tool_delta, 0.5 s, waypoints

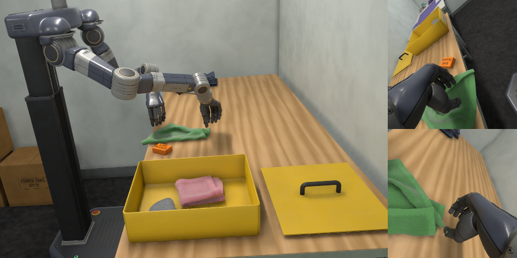R 18 570 1470, 0 100 0, 32 0 95, 32, tips 15 23 124, 21 70 125, 4 70 125, -13 70 122, -28 73 109. L -226 561 1506, 0 100 1, -18 -1 98, 32, tips 15 -23 125, 21 -71 125, 4 -71 126, -12 -71 121, -28 -73 109. Base. Camera 639, -3 38 93, 100 8 0

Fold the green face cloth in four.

R500500500500500500501t500499500i500500500m500500500r500500500l500501500 L470552490496501498510t500505500i500495500m500495500r500495500l500496500 B500500500
